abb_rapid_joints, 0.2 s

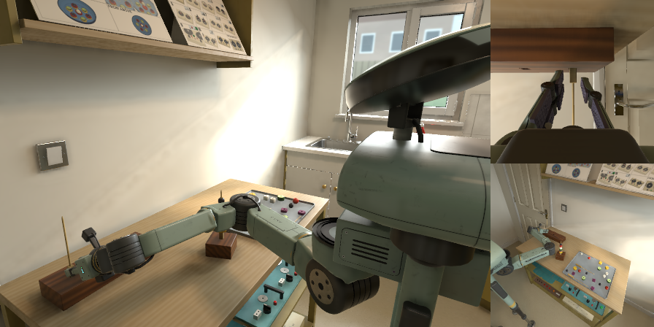R joints 30 91 -88 111 -149 83 84, 864 198 87, 87 0 -49, 0 100 1, 30. Torso joints 619. Base. Camera 128 550 574, 50 -82 -27, -85 -52 1
MoveAbsJ [30.3,91.0,-87.8,110.7,-148.6,82.6,84.3], vmax, fine, tool0;
g_MoveTo 30.1;
Set_torso [619.1];
Set_base [0.0,0.0,0.0];

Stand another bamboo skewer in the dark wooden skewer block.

MoveAbsJ [30.8,92.6,-84.2,115.0,-141.8,91.6,86.2], vmax, fine, tool0;
Set_torso [620.7];
Set_base [-0.2,-0.1,0.0];
